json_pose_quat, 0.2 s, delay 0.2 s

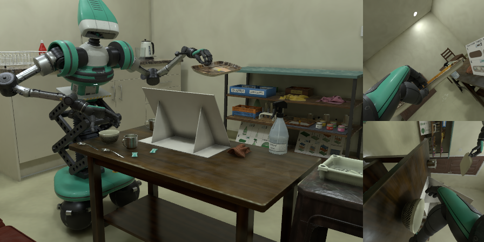R 462 -221 687, 73 -8 -67, 11 99 0, 96, tips 15 -21 118, 21 115 119, 4 115 120, -12 116 116, -29 113 96. L 591 449 975, 67 -14 -73, -69 25 -68, 0, tips 17 -41 122, 22 -56 125, 4 -53 126, -13 -52 120, -27 -51 108. Base. Camera 1784 -1238 1092, -62 75 -22, 77 63 0
{"right": {"position": [0.462, -0.221, 0.687], "rotation": [0.403, 0.053, 0.913, -0.022], "gripper": 0.096, "thumb": [0.015, -0.021, 0.118], "index": [0.021, 0.115, 0.119], "middle": [0.004, 0.115, 0.120], "ring": [-0.012, 0.116, 0.116], "little": [-0.029, 0.113, 0.096]}, "left": {"position": [0.591, 0.449, 0.975], "rotation": [0.249, -0.549, 0.750, -0.274], "gripper": 0.000, "thumb": [0.017, -0.041, 0.122], "index": [0.022, -0.056, 0.125], "middle": [0.004, -0.053, 0.126], "ring": [-0.013, -0.052, 0.120], "little": [-0.027, -0.051, 0.108]}, "base": [0.000, 0.000, 0.000]}

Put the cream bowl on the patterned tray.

{"right": {"position": [0.487, -0.226, 0.663], "rotation": [0.404, 0.055, 0.913, -0.022], "index": [0.022, 0.115, 0.119]}, "left": {"rotation": [0.251, -0.548, 0.749, -0.275], "thumb": [0.017, -0.063, 0.112], "index": [0.020, -0.037, 0.117], "middle": [0.004, -0.047, 0.123], "ring": [-0.011, -0.049, 0.118], "little": [-0.027, -0.050, 0.109]}}
